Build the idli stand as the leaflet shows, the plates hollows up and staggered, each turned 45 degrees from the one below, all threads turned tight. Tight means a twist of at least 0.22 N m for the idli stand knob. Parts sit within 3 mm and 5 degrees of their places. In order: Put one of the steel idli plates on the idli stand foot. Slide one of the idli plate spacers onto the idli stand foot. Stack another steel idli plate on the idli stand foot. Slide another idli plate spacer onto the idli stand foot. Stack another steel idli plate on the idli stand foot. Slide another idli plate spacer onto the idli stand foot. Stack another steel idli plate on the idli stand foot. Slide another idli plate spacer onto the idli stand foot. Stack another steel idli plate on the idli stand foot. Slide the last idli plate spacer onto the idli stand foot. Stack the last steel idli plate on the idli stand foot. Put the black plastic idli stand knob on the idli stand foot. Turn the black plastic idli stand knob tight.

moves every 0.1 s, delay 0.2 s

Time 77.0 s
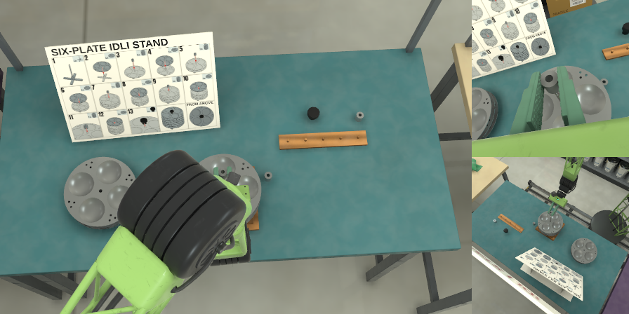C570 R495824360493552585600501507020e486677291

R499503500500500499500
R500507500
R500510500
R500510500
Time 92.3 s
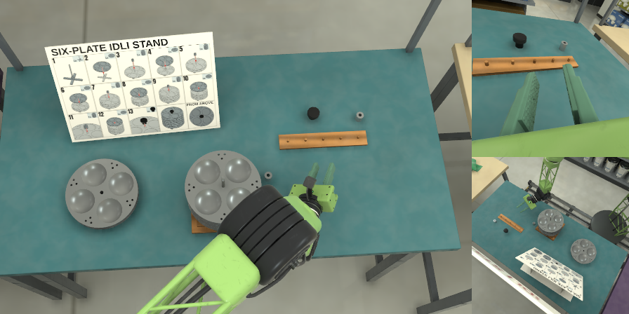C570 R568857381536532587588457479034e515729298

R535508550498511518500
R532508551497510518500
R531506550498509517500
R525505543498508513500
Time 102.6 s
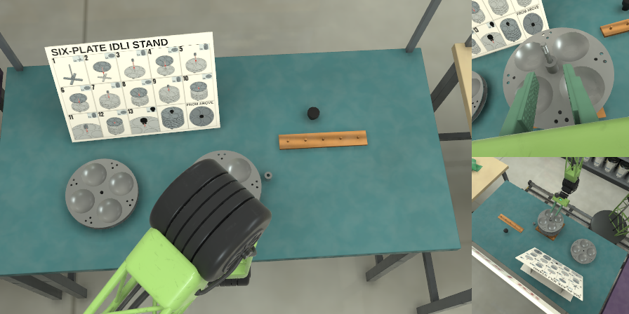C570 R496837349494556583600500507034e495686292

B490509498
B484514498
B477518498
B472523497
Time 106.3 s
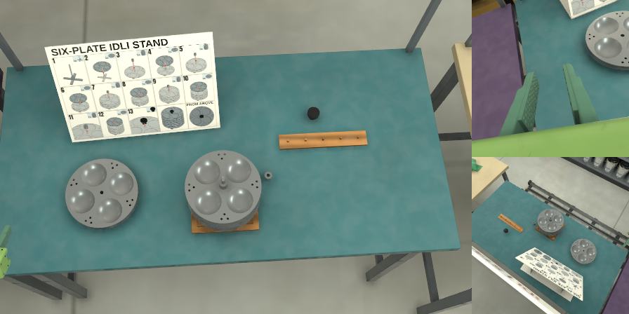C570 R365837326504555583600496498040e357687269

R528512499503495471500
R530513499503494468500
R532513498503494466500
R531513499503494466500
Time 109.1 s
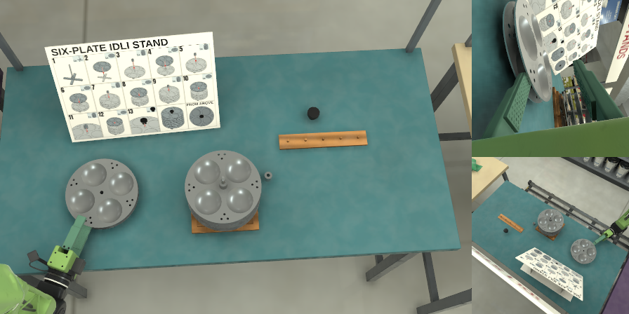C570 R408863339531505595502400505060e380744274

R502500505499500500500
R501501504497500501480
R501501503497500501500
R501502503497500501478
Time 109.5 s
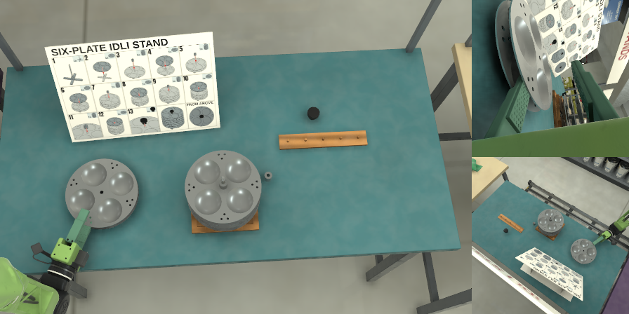C570 R409863342531507595502400506052e379743275

R501504504497500501500
R501504504497500501478
R501504503497500501500
R501504503497500501500
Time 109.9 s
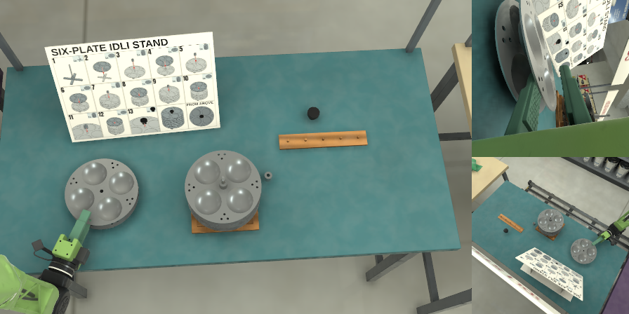C570 R409864344531511594503401511023e379742276

hold
hold
R500500500499501500489
hold
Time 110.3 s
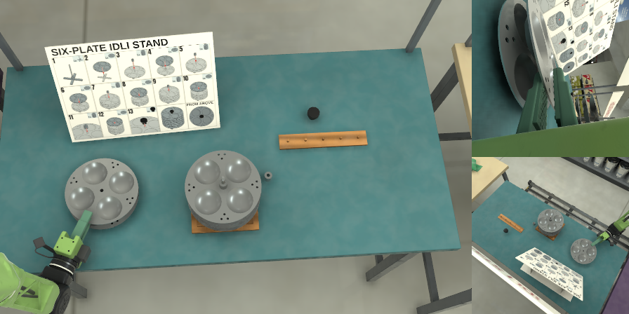C570 R410865345531515594504401514011e378742276

R500500500500500500500
hold
hold
hold
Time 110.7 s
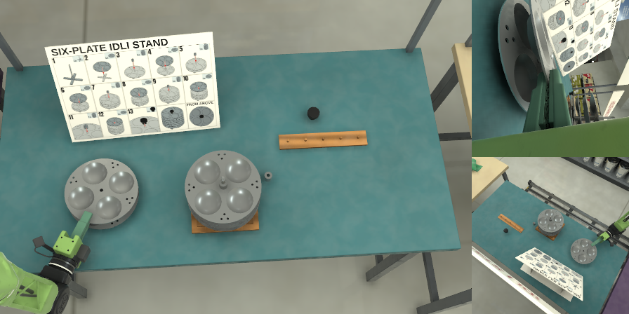C570 R410865345531515594505401514002e378741276

R500496500501500500500
R500490499503500499500
R501481499506500498500
R504473499508500497500
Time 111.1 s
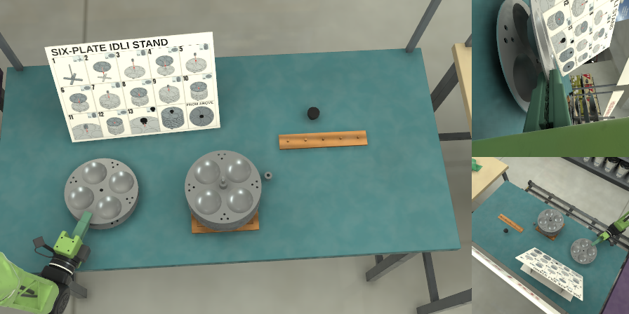C570 R410864345531513594504401513002e378741276

R512466500508501497500
R521462502506503497500
R531462503504505497500
R540463504501506498500
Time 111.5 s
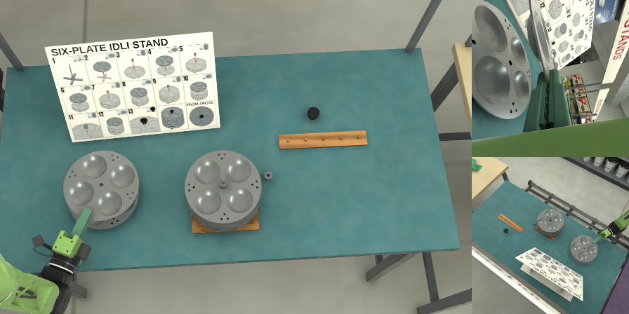C570 R415850345534503594500400503002e378734274

R547465504500506499500
R550467504500507499500
R553471503500508499500
R555474502500508499500
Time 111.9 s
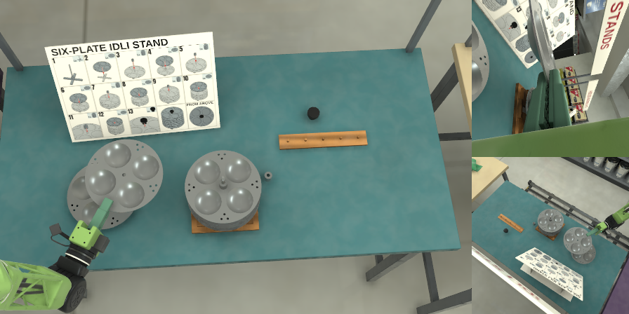C570 R434835347542501591498400502002e378724268

R556476500500509500500
R557479498500509500500
R558484497501509500500
R558489495502509500500
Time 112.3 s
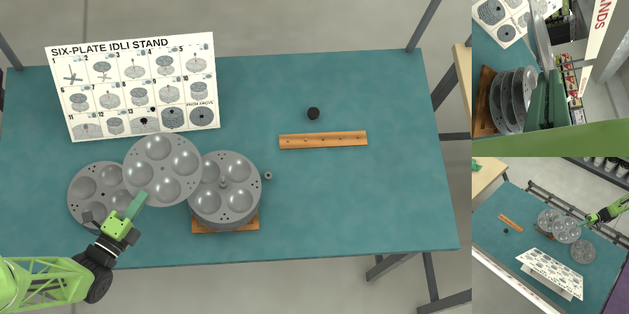C570 R459824348553501585498400503002e380721264

R553496494502509501500
R545500494501508501500
R532503495501506501500
R520504497501504500500
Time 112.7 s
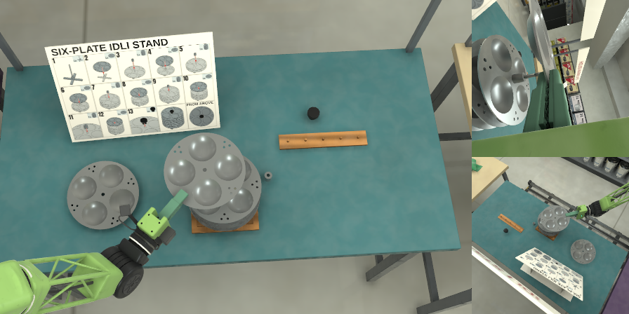C570 R481821346563501578500400501002e385727260

R509502498
R503501499
hold
hold
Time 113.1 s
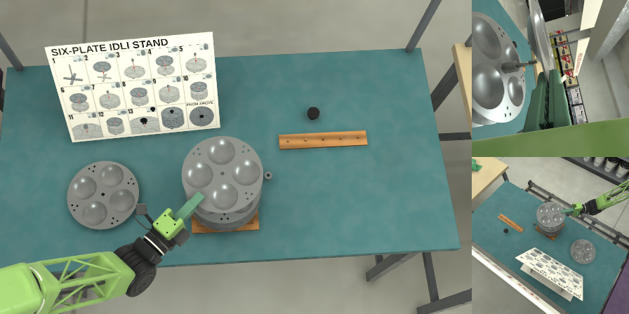C570 R487822345565500576500400500002e386730260

R500504500
R500507500501500500500
R500511501
R500513501
R500513500
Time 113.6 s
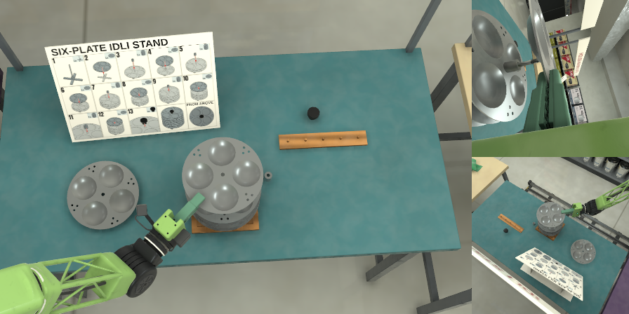C570 R487825345565500576500400500002e387733260

R501510500
R500506500
R500504500
R500502500
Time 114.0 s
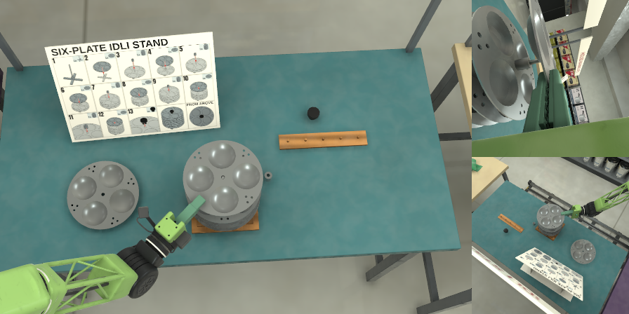C570 R487830345565500576500400500002e388737261

hold
hold
R500505500
R500511500
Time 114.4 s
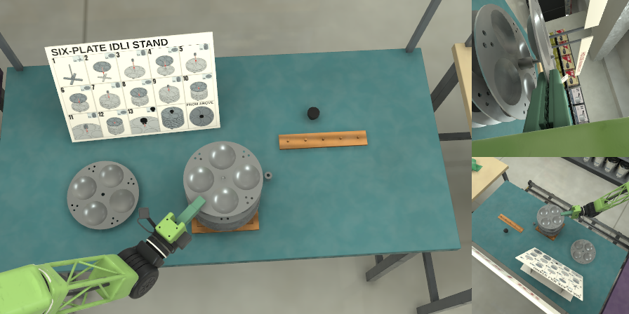C570 R487831345565500576500400500002e388738261

R500517500
R500519500
R500520500
R500516500
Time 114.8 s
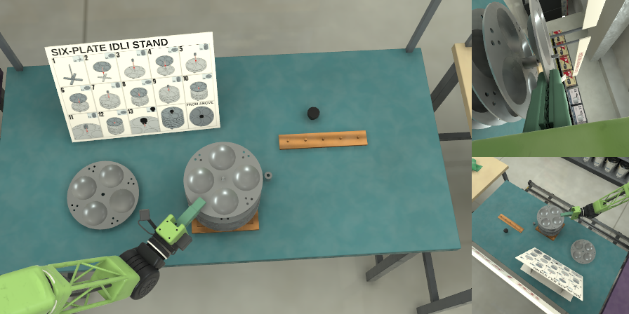C570 R487835345565496576497400497003e389744262

hold
R499509500496500504510
R499508499
R499502499
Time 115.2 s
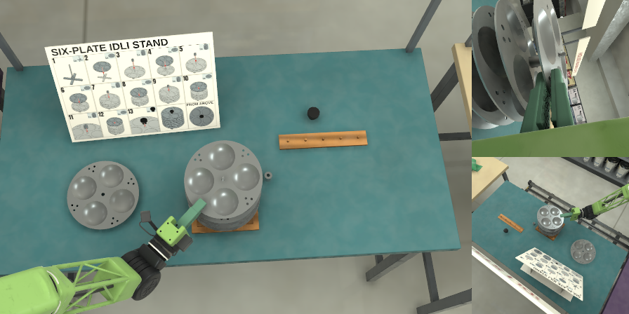C570 R487838345565496576498400497004e389746262

R499497498
hold
hold
hold
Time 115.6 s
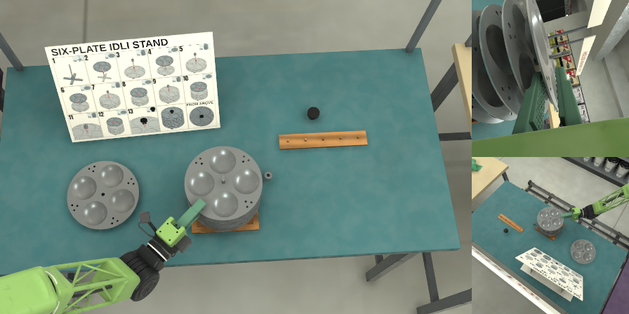C570 R487838344565500576500400499016e389744261

hold
hold
R497500497
R494500494
R490500489
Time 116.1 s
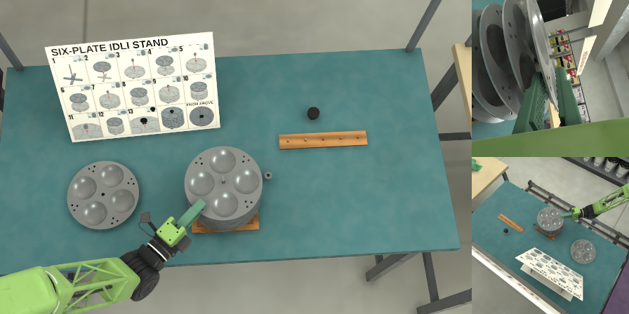C570 R487838344565500576500400500016e389743261

R487499485
R485493482
R485484483
R489471488
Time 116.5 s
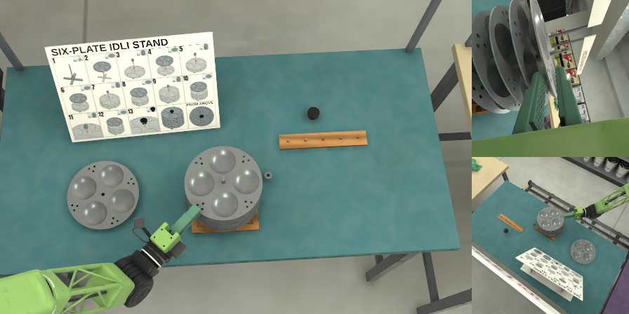C570 R482838339565500576500400500016e389738259

R493462493
R497458497
R499461500
R500471501
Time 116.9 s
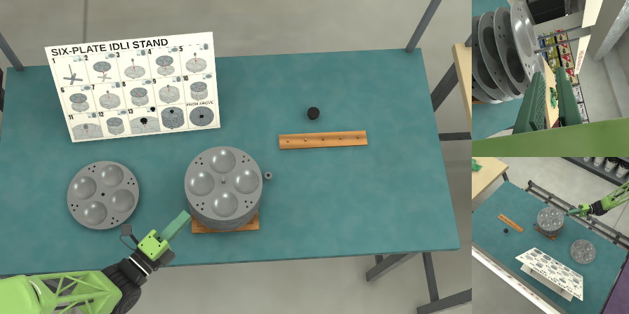C570 R478824334565500576500400500016e386723256

R500481501
R501491500
hold
R500501500
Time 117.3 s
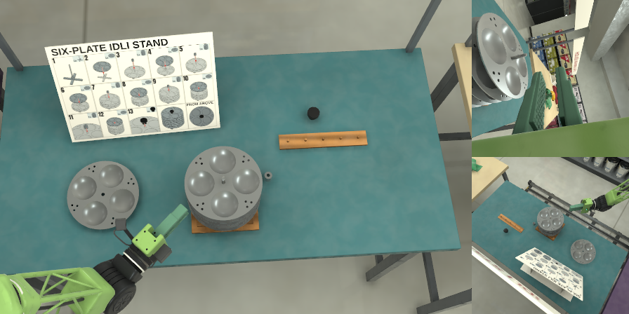C570 R478813334565500576500400500016e384715255

hold
B501500500
B504498501
B508494502
B514490504
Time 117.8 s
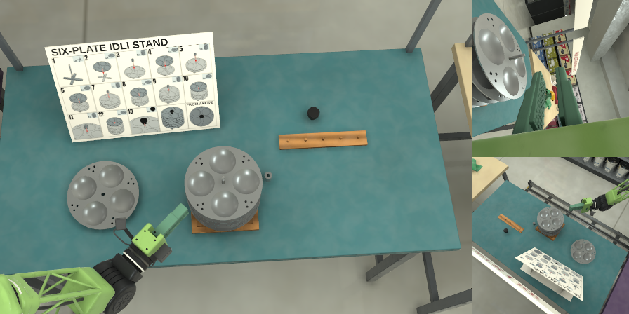C570 R478813334565500576500400500016e384715255

B521486506
B526482507
B531479509
B536475510
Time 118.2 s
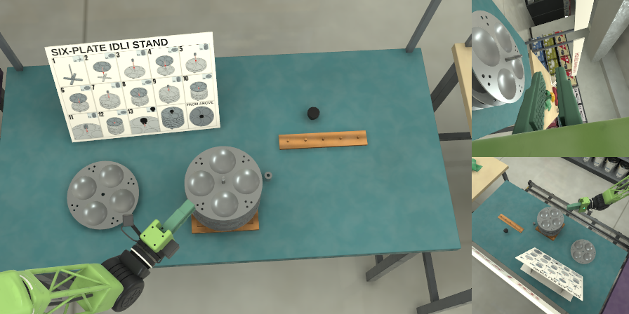C570 R484813338564500577500400500016e393715258

B541471512
B545468512
B547465513
B550462515
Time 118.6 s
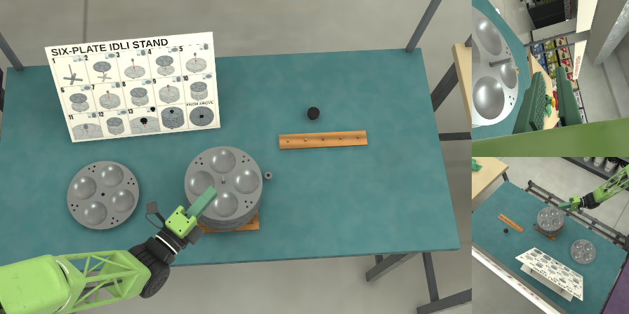C570 R498813347562500579500400500016e410715265

B553460516
B555457516
B555455516
B555454516
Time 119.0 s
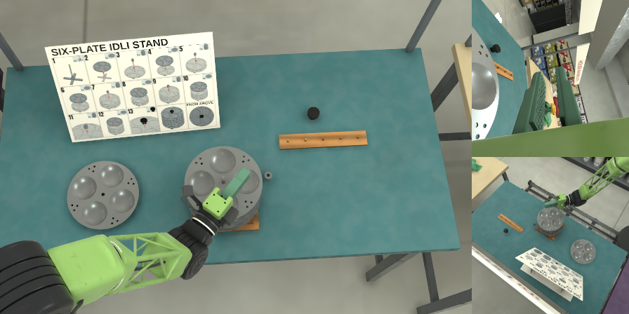C570 R517813360558500581500400500016e434715273

B555454516
B554453517
B553453517
B551454516
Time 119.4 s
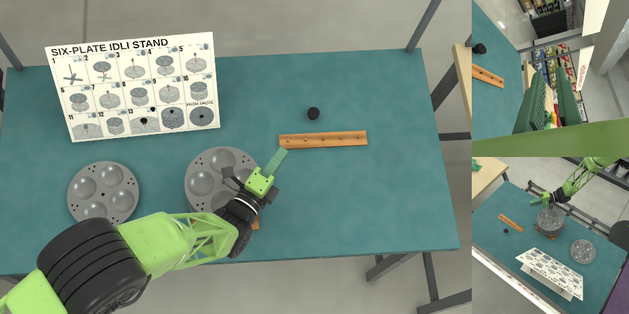C570 R539813373554500584500400500016e460715282

B548454515
B545456514
B542459513
B538462513
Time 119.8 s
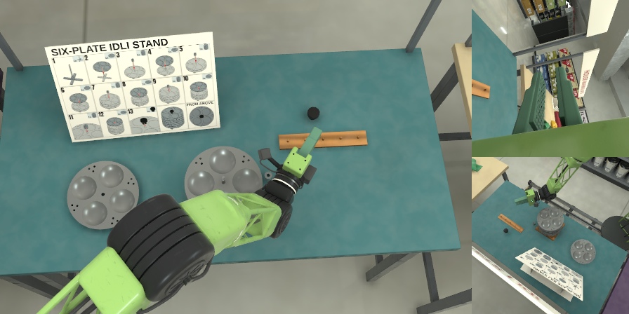C570 R559813385550500587500400500016e484715291

B534465512
B530469510
B526473508
B521477507
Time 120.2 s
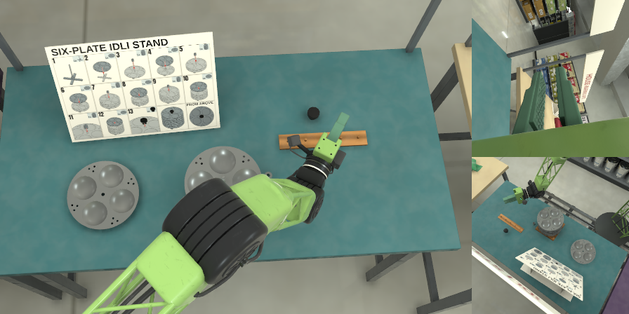C570 R573813394547500588500400500016e501715297

B516482505
B511488504
B506493502
hold
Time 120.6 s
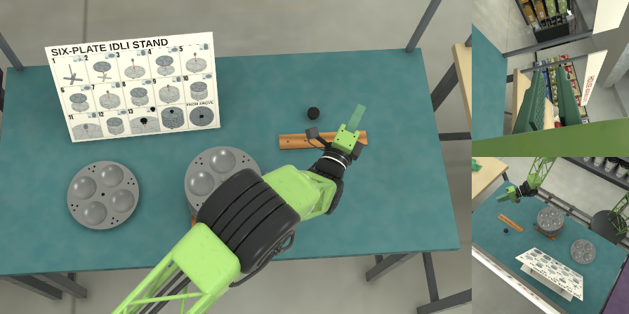C570 R582813399545500589500400500016e510715300

hold
hold
hold
hold
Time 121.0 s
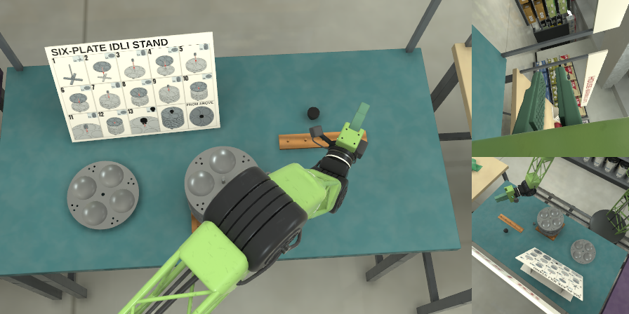C570 R582813400545500589500400500016e510715300

R496504499498499503518
R491509497496498506500
R484516494494495511500
R477524492491493517500
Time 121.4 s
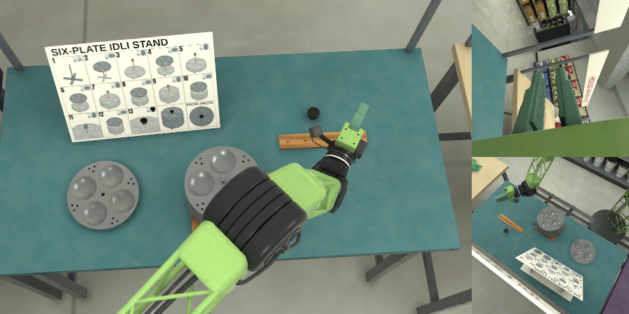C570 R581815399544503590503400502021e510714299

R470530488488492522500
R463534486486490525500
R461536485485489527500
R463535485485489526500
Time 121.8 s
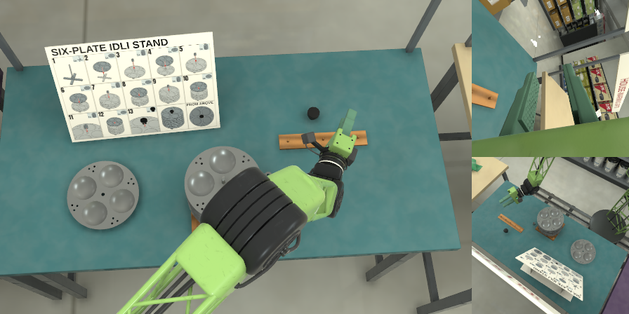C570 R570826395530526592529406517034e510708297

R464532485485490525500
R465530485486490524500
R465528485487490523500
R466528485487491523500
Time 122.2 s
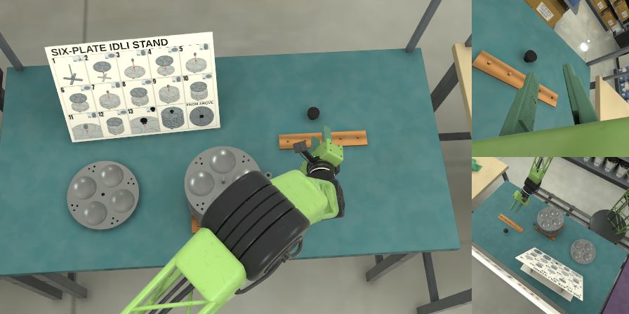C570 R554840389502552586556428542034e511708295

R465528485487491523500
R462529483486490524500
R462529482486489525500
R465525483487490524500
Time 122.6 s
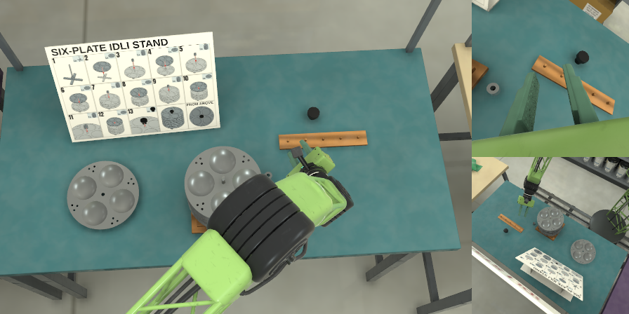C570 R539852382472562573568459561034e514714296

R470521485488492521500
R479514490492494515500
R487509494495496509500
R494504497
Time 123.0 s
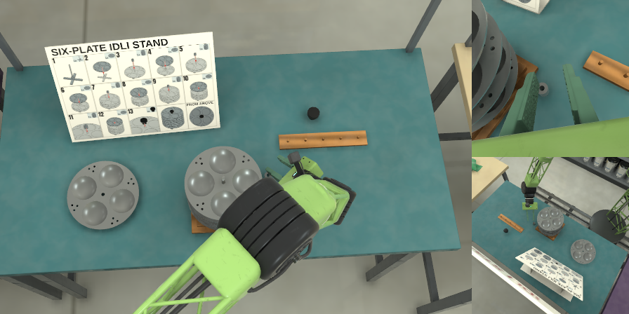C570 R525862375444561556568494574034e516726299

R497501499499499502500
hold
hold
R500504500
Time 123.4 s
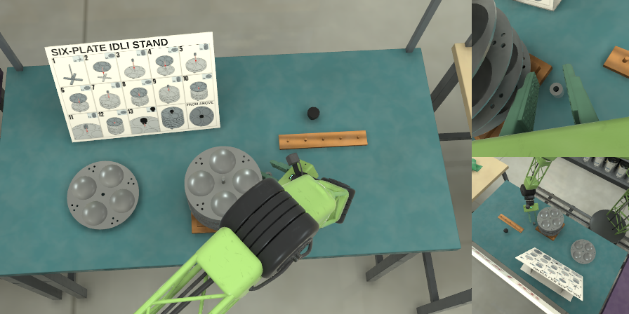C570 R522864374439559553566501575034e517728299

R500509500
R500516501
R500520501501500499500
R500522500
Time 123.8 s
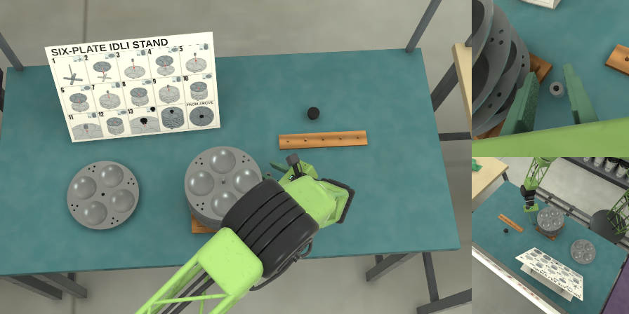C570 R522866374439559553566501575034e517731300

R500520500500500500500
R500513500
R500508500
hold
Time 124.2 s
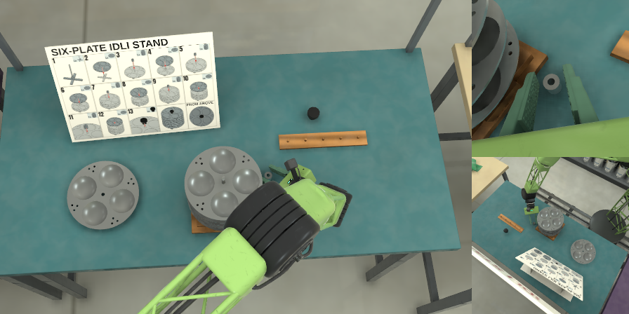C570 R522875374439559553565500576034e519738301

hold
R500499500500500500476
hold
hold
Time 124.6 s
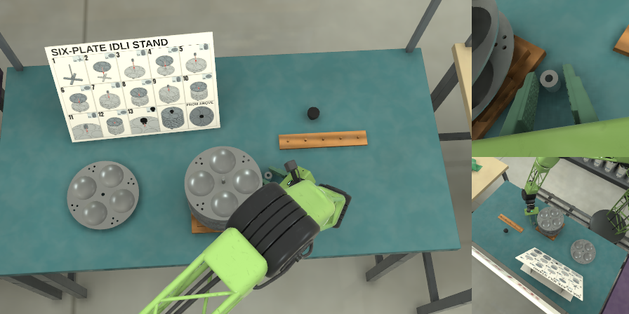C570 R522876374439559553566500576034e519739301

hold
hold
hold
hold
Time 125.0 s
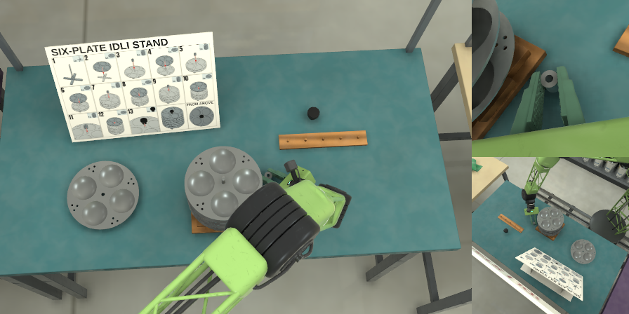C570 R522876374439559553565500576019e519739301

hold
R500497500
R500492500
R500484501
R499477501
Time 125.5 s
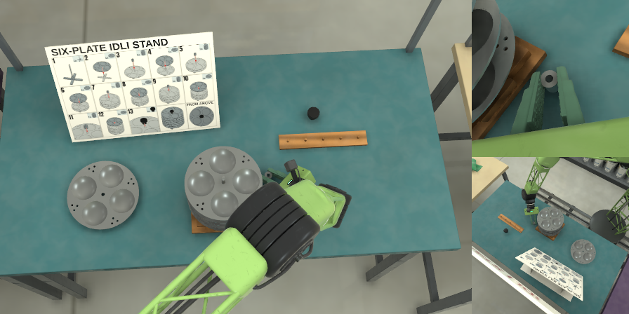C570 R522874374439559553566500576019e519737301

R497468504500501500500
R495459507500503500500
R492453511500506500500
R489450514500508500500
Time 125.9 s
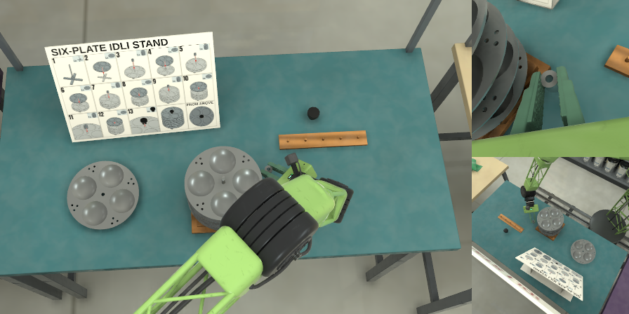C570 R521861376440559554567500574019e515725300

R486448515500510500500
R483447513500512500500
R480447507500515500500
R478450501500518500500
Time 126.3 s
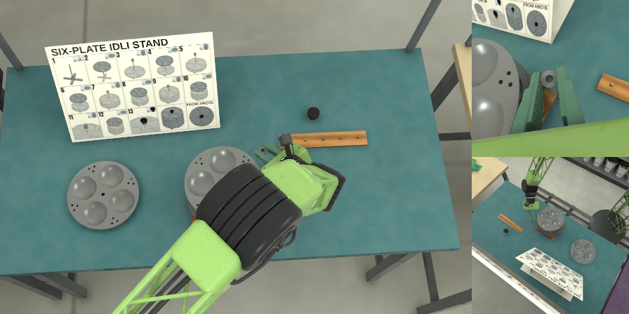C570 R515839382449559563578500563019e505703298

R476458492500520500500
R475467484500521500500
R476481474500521500500
R478494467500520500500
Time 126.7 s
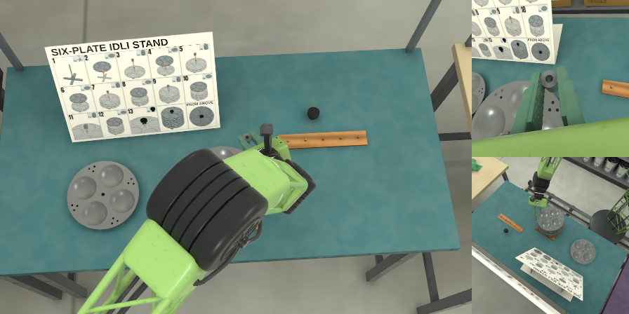C570 R505820379470559575593500538019e490679293

R482506465500517500500
R487513466500513500500
R491514474500509500500
R495511484500505501500
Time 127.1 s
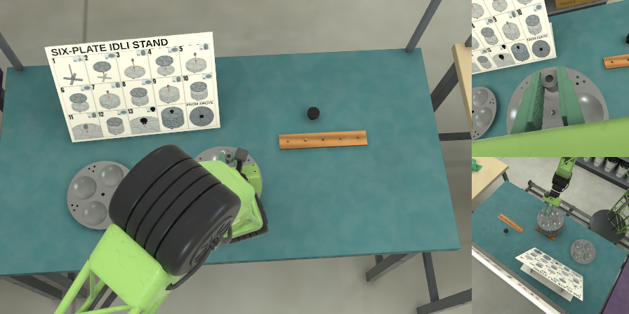C570 R497821364490559580599499513019e485672291

R497507492499503501500
hold
hold
hold
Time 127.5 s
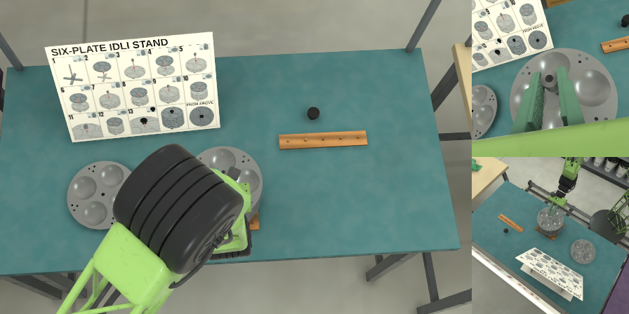C570 R496824359494559580600500507019e485673292

R501503500
R500506500
R500509501501500499500
R500510501
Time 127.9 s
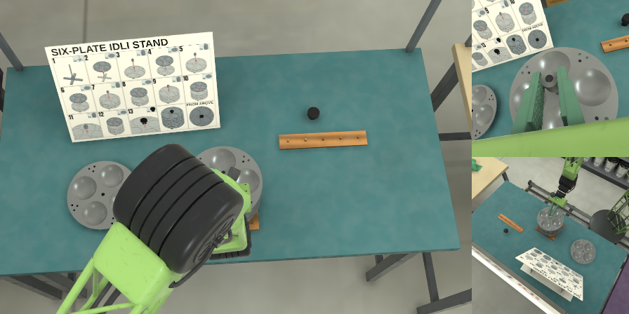C570 R496826359494559580600500507019e486674292

R500508500500500500500
R500505500
R500503500
hold
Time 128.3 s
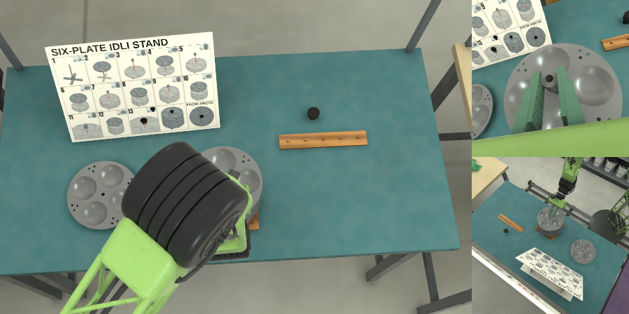C570 R496829360494559581600500507019e487677294

hold
hold
R500506500
R500512500
R500517500
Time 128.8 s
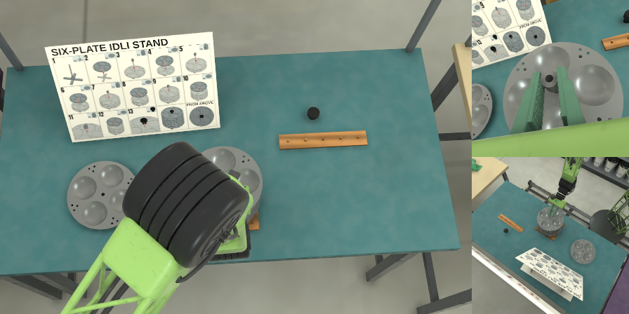C570 R496829360494559581600500507019e488679295

R500517500
R500520500
R500510501
R500500499
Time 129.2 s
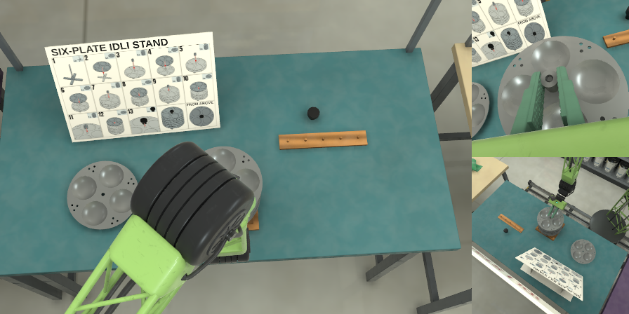C570 R496837360494559581600500507019e490685298

R500501500500500500515
R500501500
R500498498
hold
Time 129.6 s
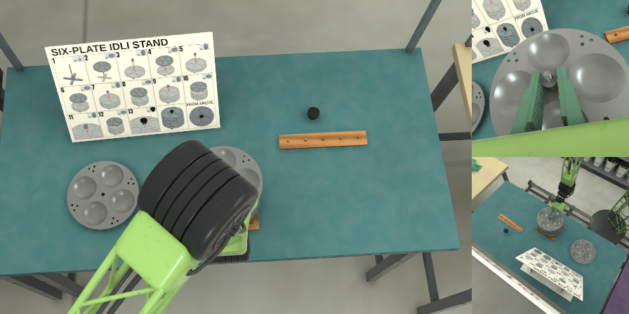C570 R496838360494559581600500507024e491686298

hold
hold
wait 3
R500498497
R500495493
